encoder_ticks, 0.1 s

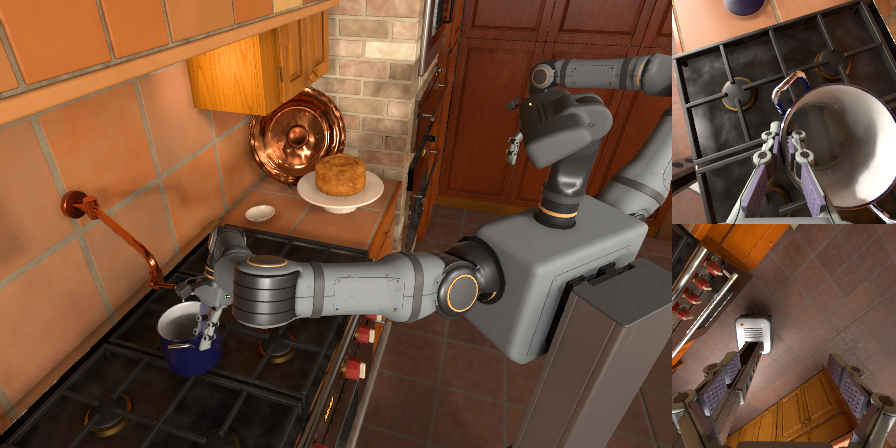R joints 5 146 109 146 -78 11, 402 -335 404, 0 0 -100, 0 -100 0, 106. L joints -19 104 97 79 -87 129, 379 596 171, -22 42 -88, 89 46 0, 7. Torso joints 815. Camera -344 629 900, 75 -38 -54, -45 -89 0
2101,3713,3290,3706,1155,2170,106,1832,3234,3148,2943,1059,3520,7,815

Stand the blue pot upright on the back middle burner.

2102,3709,3290,3703,1154,2171,106,1760,3331,3122,3000,1175,3464,0,815
